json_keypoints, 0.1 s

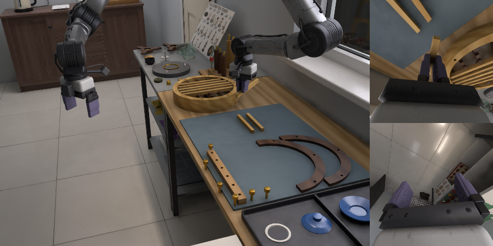R 558 -85 198, 0 0 -100, 0 100 0, 94. L -15 187 111, 0 0 -100, -1 -100 0, 11. Base. Camera 1213 772 669, -72 -51 -46, -56 83 -4
{"right": {"points": [558.0, -85.2, 318.0, 558.0, -142.3, 198.1, 558.0, -28.3, 198.0]}, "left": {"points": [-15.2, 186.7, 231.1, -15.3, 171.4, 111.1, -15.1, 202.3, 111.1]}, "base": [0.0, 0.0, 0.000]}

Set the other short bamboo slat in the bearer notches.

{"right": {"points": [558.1, -85.1, 318.1, 558.1, -142.2, 198.1, 558.1, -28.2, 198.1]}, "left": {"points": [-7.5, 141.4, 231.1, -9.2, 131.6, 111.1, -5.8, 151.3, 111.1]}, "base": [0.0, -0.1, 0.000]}
